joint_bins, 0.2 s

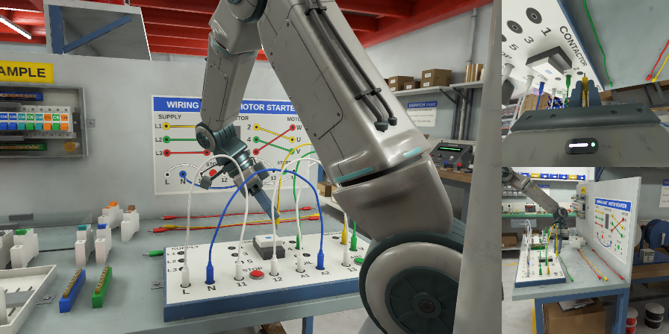R joints -35 26 -35 110 -18 67 128, 458 -60 89, -28 -52 -81, 89 -46 -1, 11. Torso joints 472. Base. Camera -118 289 292, 88 -45 -14, -45 -89 2

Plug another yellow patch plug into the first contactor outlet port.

129 120 123 143 122 119 130 1 128 128 128 128
